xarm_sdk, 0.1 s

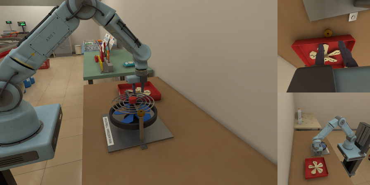R 607 117 87, 0 0 -100, -100 -3 0, 35. Base. Camera 356 -621 429, 28 87 -41, 95 -31 -2
arm.set_servo_cartesian([606.7, 117.0, 87.0, 179.9, 0.0, -88.5])
arm.set_gripper_position(415)
base.move(0.0, 0.0, 0.0)

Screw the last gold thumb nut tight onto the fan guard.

arm.set_servo_cartesian([607.0, 118.3, 63.0, 180.4, 0.2, -87.0])
base.move(0.0, -0.1, 0.0)
